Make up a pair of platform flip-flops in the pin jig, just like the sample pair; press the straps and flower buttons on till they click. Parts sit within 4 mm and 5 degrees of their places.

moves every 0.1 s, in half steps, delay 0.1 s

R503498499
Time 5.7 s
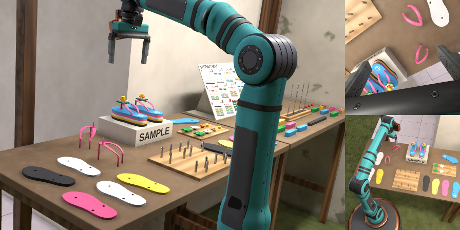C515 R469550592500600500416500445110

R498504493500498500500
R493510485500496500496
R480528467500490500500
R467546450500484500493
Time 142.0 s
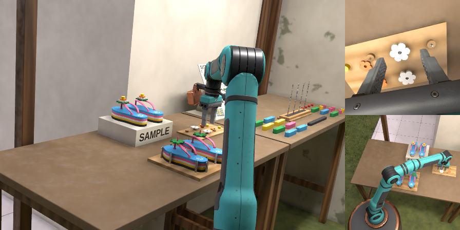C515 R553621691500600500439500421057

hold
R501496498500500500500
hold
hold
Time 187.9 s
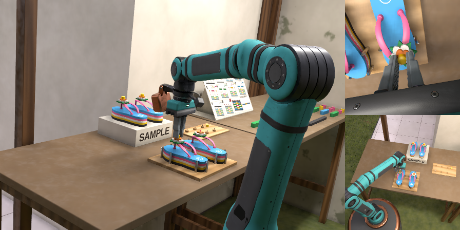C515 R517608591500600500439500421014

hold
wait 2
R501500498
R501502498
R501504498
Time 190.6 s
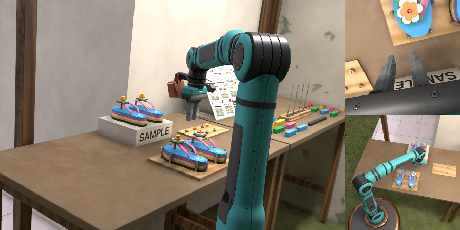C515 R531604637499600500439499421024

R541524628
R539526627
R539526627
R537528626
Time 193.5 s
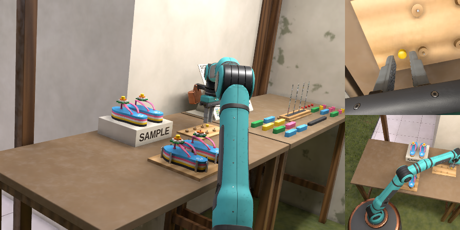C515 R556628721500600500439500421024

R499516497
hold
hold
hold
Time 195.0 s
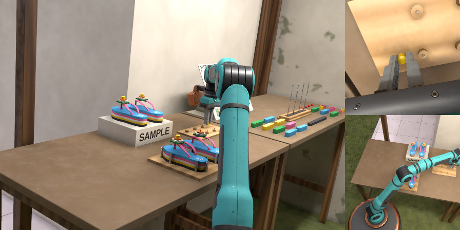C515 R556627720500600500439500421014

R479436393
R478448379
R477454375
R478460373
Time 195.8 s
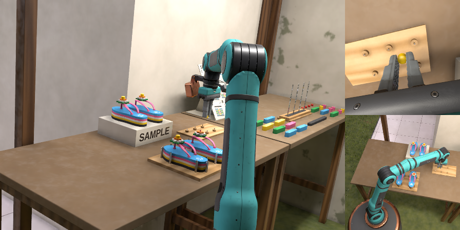C515 R549610681500600500439500421014

R477472368
R477474370
R477476368
R477478368
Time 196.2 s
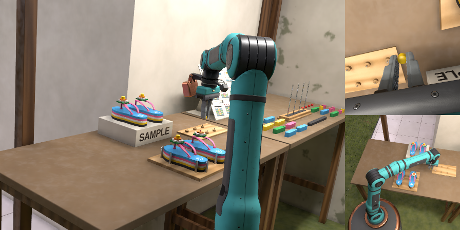C515 R545606659500600500439500421014

R477482368
R477486370
R477490377
R481496395
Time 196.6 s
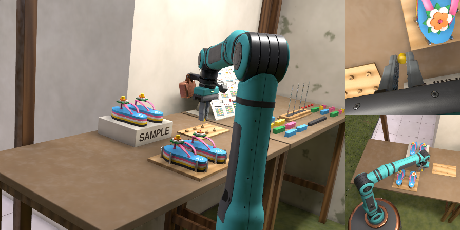C515 R541603636500600500439500421014

R485502418
R491508448
R496508471
R498506487
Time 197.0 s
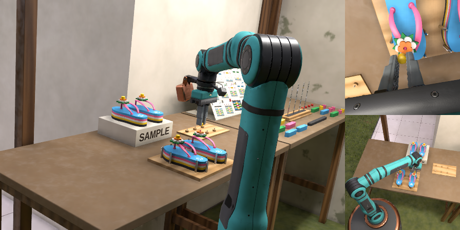C515 R538603620500600500439500421014

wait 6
R501498498
hold
hold
R503504499
R503512499502500501500
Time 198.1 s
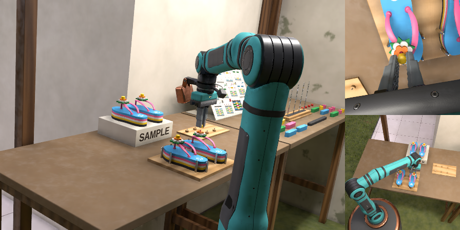C515 R538605619500600500439500421014

R503518499
R501520498
R501520498
R499516497
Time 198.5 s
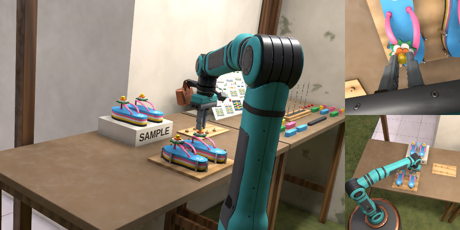C515 R539607619499600500439500421014

R501512498
R500514500
hold
hold
R501506498
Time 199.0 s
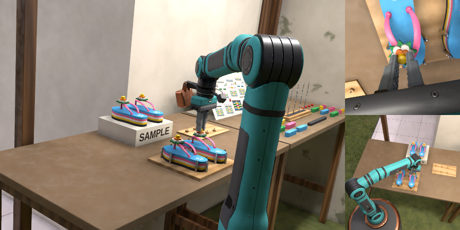C515 R539608619500600500439500421014

R501500498
R501494498
R501490498
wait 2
R499494497
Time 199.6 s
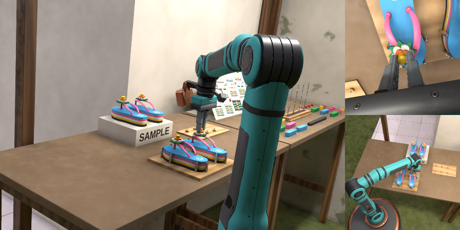C515 R539608619499600500439500421014

hold
hold
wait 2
R501500498
R501504498
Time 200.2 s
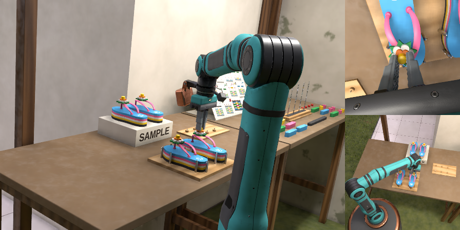C515 R538607619499600500439500421014

hold
R501502498
R501500498
R501500498500500500513
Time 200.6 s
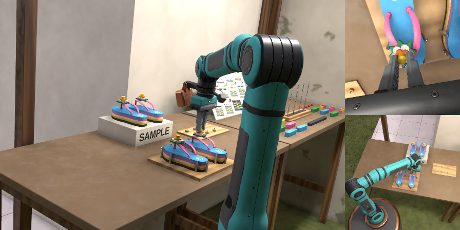C515 R538608619499600500439500421014

hold
hold
hold
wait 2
R499484497
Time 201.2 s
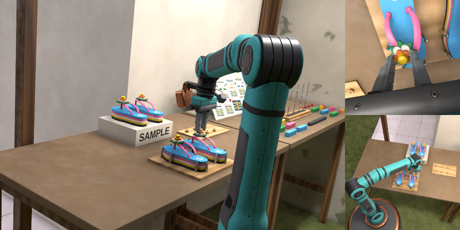C515 R539609619499600500439500421027

R499470497500500500505
R502446494
R505428491500500500540
R510406484500500500540
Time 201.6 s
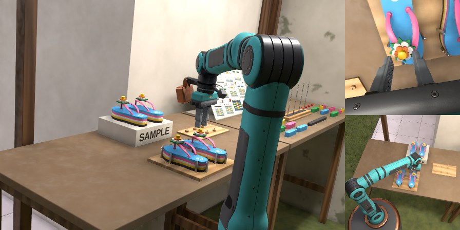C515 R539603619499600500439500421042

R512390479500500500540
R516382474500500500538
R516384474
R514404479
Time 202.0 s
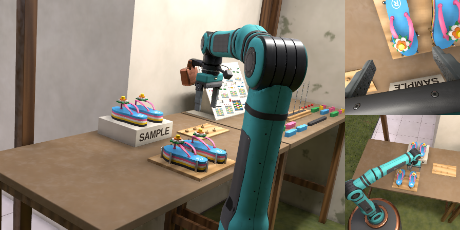C515 R541582615499600501439500421110

R510426484
R506454489
R503470492
hold
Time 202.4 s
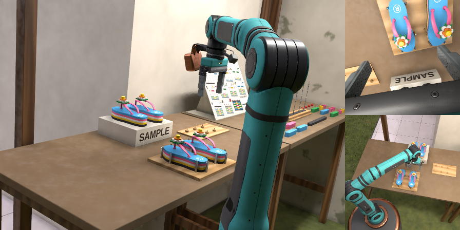C515 R542572613499600500439500421110

hold
hold
hold
hold
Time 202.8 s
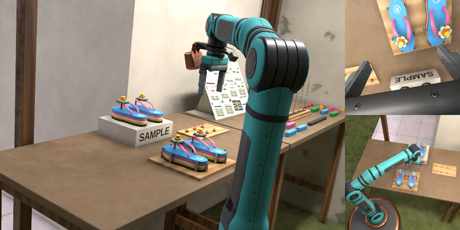C515 R542571613499600500439500421110

hold
hold
hold
hold
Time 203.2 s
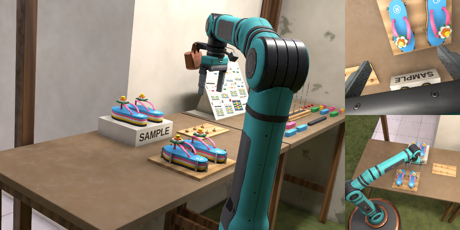C515 R542571613499600500439500421110

hold
hold
hold
hold
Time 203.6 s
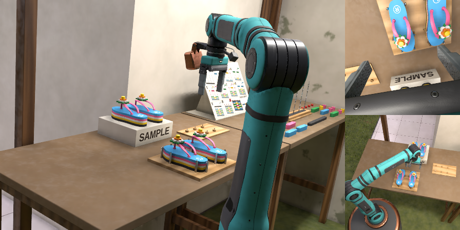C515 R542571613499600500439500421110

done
